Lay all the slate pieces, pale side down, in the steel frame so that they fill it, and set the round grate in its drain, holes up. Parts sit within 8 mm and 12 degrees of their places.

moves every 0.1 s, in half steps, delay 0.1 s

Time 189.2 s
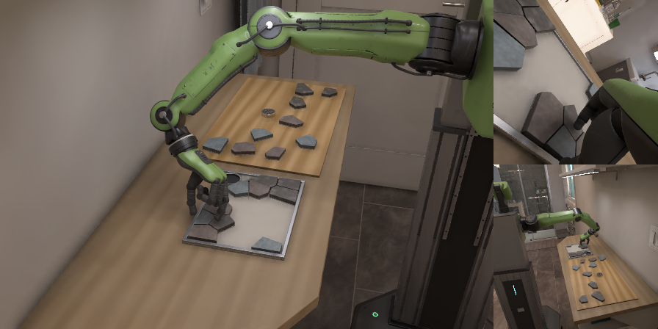C532 R481674482489592461594497466026t514519624i515575626m506544571r490539564e516588527

Ri500499500m500500502
Rm500500502
Rm500500502
Rm500500501
R500492500
R500480500e498482499
R501468498e500468500
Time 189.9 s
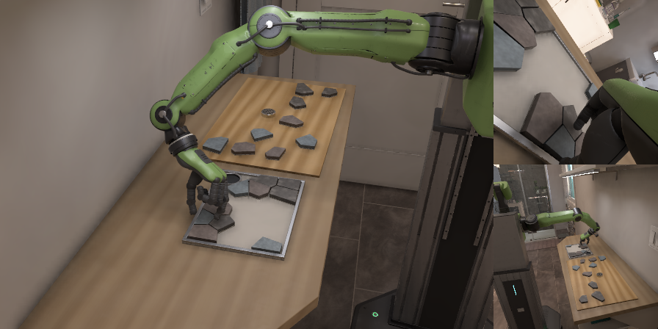C532 R481673482489592461594497466026t514519624i515575626m506544574r490540566e516588527

R501456498e498458499
R502446501e500452497
R502442501e500452497
R502446501e500452497
R503448500500500503500e500452497
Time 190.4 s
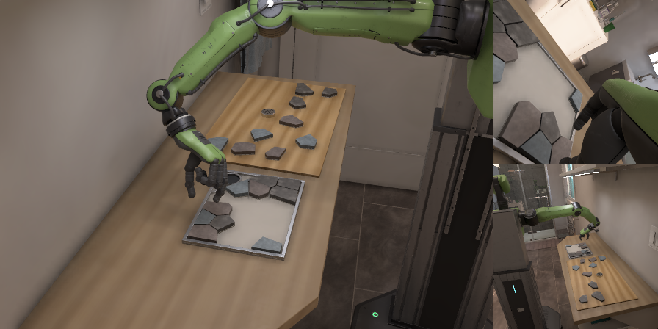C532 R481661482490592461594496466026t514519624i515575626m506544574r490540566e515577527

R503452500e500454500
R503452500e500454500
R504454501e500454500
R504454501e500454500
R502452501e500454500
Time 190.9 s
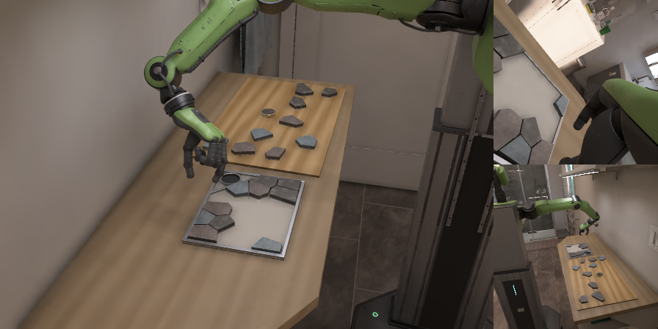C532 R481648482490592461594496467026t514519624i515575626m506544574r490540566e515562526

R502450501e500454500
R502450501e500454500
R503456500e500454500
R503466500e500458503
R503480500e500476503
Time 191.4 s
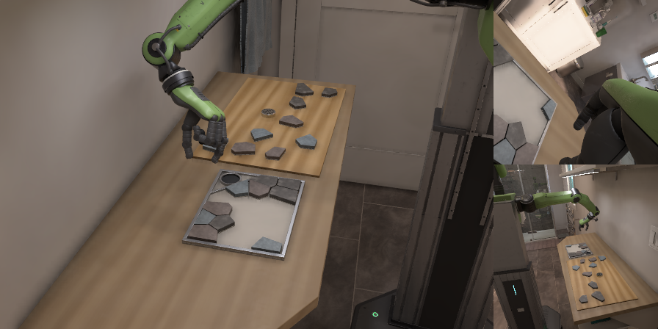C532 R481637482489591461594497466026t514519624i515575626m506544574r490540566e515552526

hold
R500500500
hold
hold
hold
B500500499
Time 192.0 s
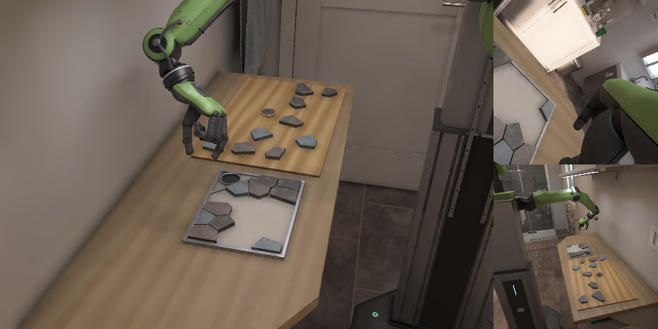C532 R481636482489591461594497466026t514519624i515575626m506544574r490540566e516549527

B500500493
B500500483
B500500473
R499500504 B500500464
B500500455
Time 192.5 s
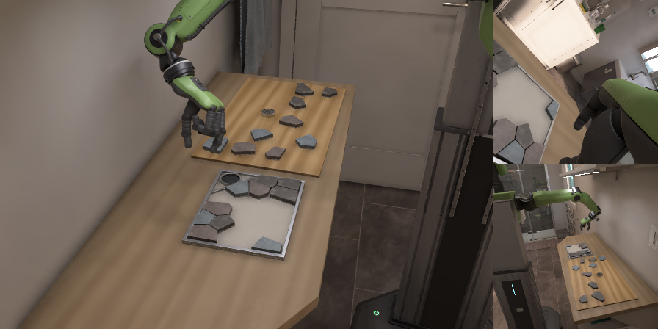C532 R479635491487592462592497461026t514519624i515575626m506544574r490540566e516549532

B500500447
B500500440
R500498503 B500500434
B500500428
B500500423
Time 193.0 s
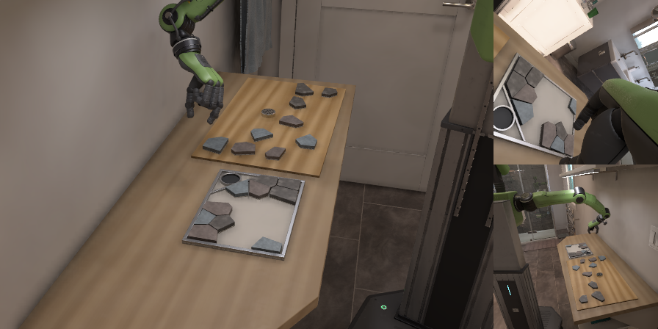C532 R477635527479591465582497443026t514519624i515575626m506544574r490540566e521549557

R502500501 B500500419
B500500416
B500500414
B500500415
B500500415
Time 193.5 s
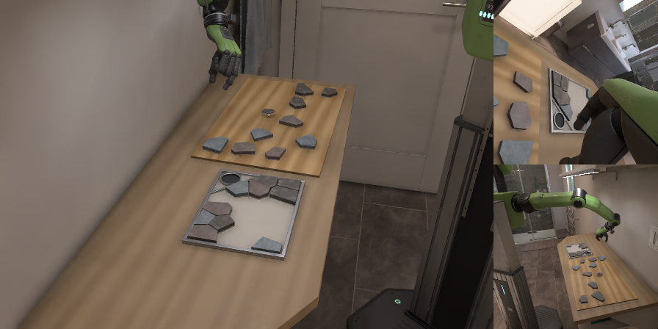C532 R487636576470591473562497421026t514519624i515575626m506544574r490540566e538549591

B500500416
B500500419
B500500423
B500500427
B500500433
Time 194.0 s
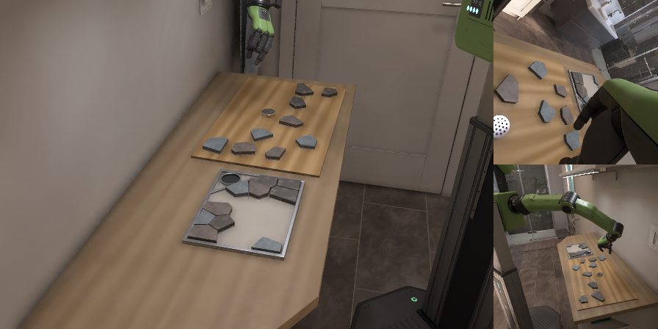C532 R511636619463591483536497407026t514519624i515575626m506544574r490540566e564549620

B500500440
B500500448
R497500497 B500500456
B500500465
R498498496 B500500474
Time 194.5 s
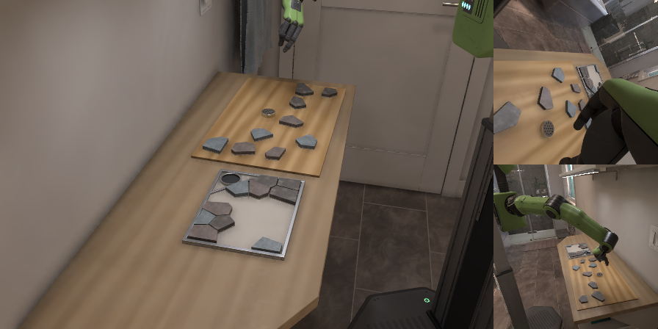C532 R533636644461591490517497402026t514519624i515575626m506544574r490540566e587549635

B500500483
R497498497
R497500497
hold
hold
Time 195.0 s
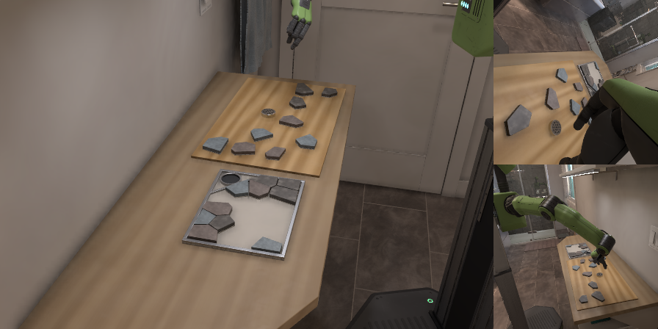C532 R538635648460591492513497401026t514519624i515575626m506544574r490540566e593549638

hold
hold
R501510493498514493500t500493500i500507500
R500522484493530486500t500491500i500509500
R501532477488544480500
R502536473487552476500
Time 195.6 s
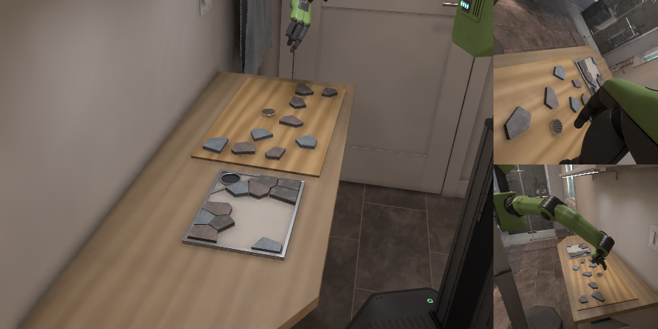C532 R538638646464593494504495400033t514514624i515580626m506544574r490540566e594550638

R502540473486556473500
R502540473486558473500
R504540474485560474500
R504540474485560474500
R505538473484560476500
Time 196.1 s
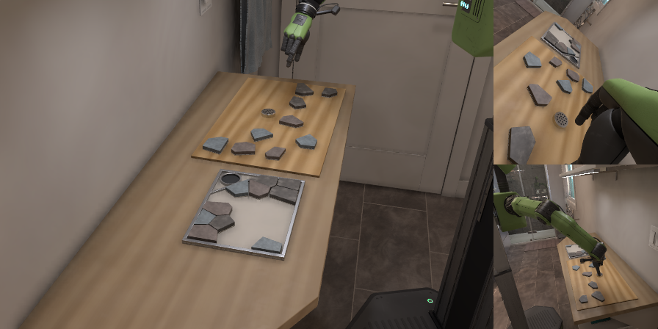C532 R539648640484599495453488412039t514510624i515584626m506544574r490540566e600553640

R505536473484558476500
R506536474484558476500
R508534475485558477500
R508530478487550481500
R507522485490538487500
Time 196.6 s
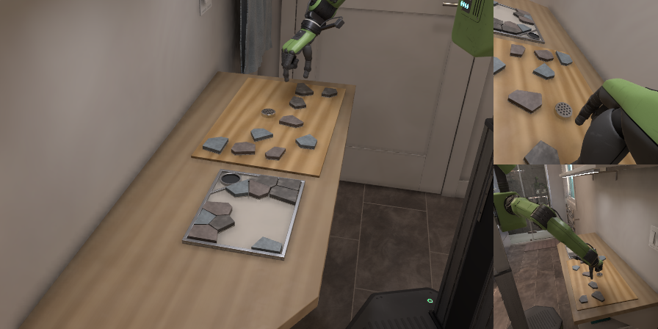C532 R542658632503599484411495454039t514510624i515584626m506544574r490540566e606558641

R505512491494522492500
hold
hold
hold
R500504500
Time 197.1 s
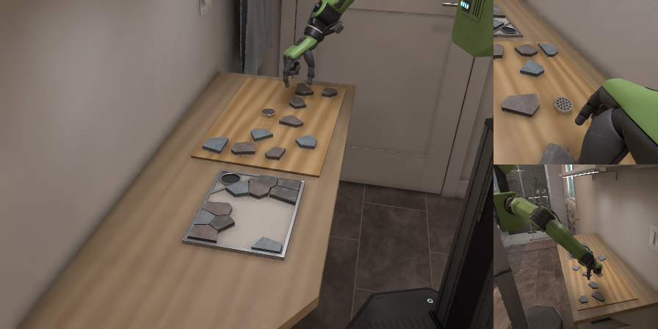C532 R543661630505598479406498467039t514510624i515584626m506544574r490540566e607558641

R500516500e498516499
R500534500e500532500
R500550500e500544500
R497556500e503550500
R497554500e503548500
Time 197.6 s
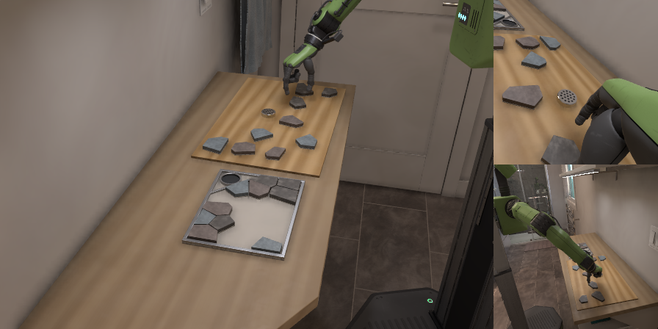C532 R543668630505598480406498467039t514510624i515584626m506544574r490540566e607565641

R497546500e497544500
R497532500e496532499
hold
hold
hold
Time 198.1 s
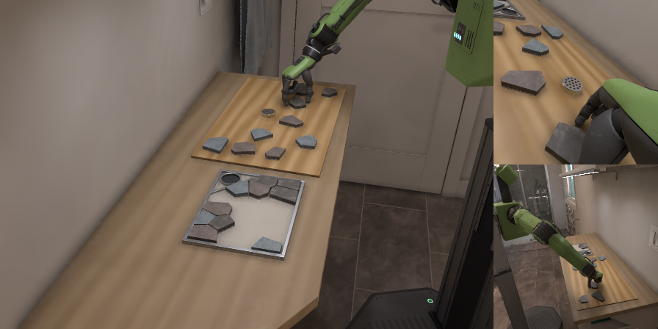C532 R542676630505598480406498467039t515510624i515584626m506544574r490540566e606574641

hold
R501500498
Rt500506500i500496500
hold
Ri500495500
Rt500504500i500495500
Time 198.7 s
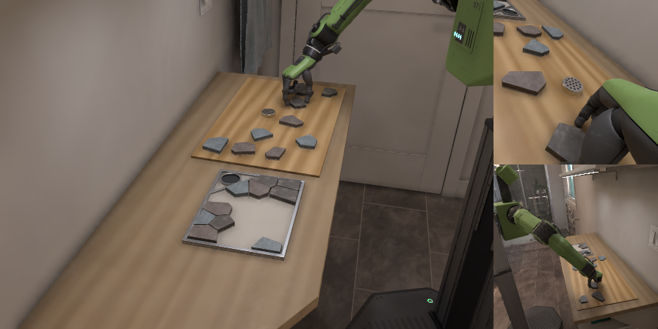C532 R543676630505598479406498467033t515515624i515580626m506544574r490540566e607574641

Ri500495500
Rt500503500i500494500
Rt501500500i501498500
Rt501507499i501492499m500500499r500500499
Rt501514498i501486497m500500497r500500497
Rt501518497i501483496
Rm500500497r500500497
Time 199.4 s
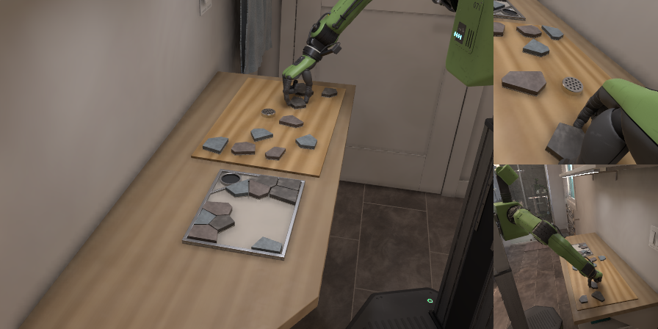C532 R543676630505598480406498467027t515517624i515575625m506544572r490540564e607574641

Rt501519497i502483497m500500497r500500497
Rm500500497
Rm500500497r500500497
Rm500500497r500501497
R500496500
